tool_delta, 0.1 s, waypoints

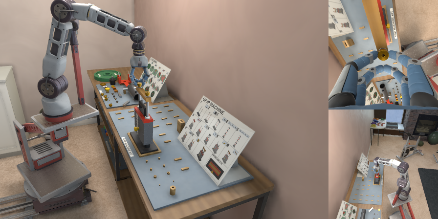R -120 441 1219, 0 100 0, -98 0 -18, 19, tips 19 -17 147, 18 18 146, -18 6 142, -18 -6 142. Base. Camera 798, 2 44 90, 100 -4 0

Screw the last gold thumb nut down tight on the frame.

R500501500500500500504t500497500i500503500m500502500r500498500 B500500500
